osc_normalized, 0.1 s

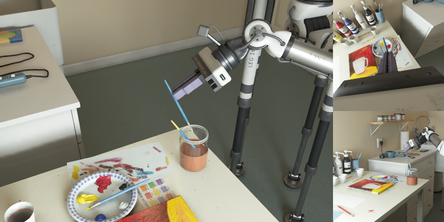R 661 -295 246, 41 -71 -58, -87 -50 0, 4. Camera 1333 -111 675, -78 -25 -57, -30 95 0

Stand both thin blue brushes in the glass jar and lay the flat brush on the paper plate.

[-0.010, 0.034, -0.108, 0.000, 0.000, 0.000, 0.99]
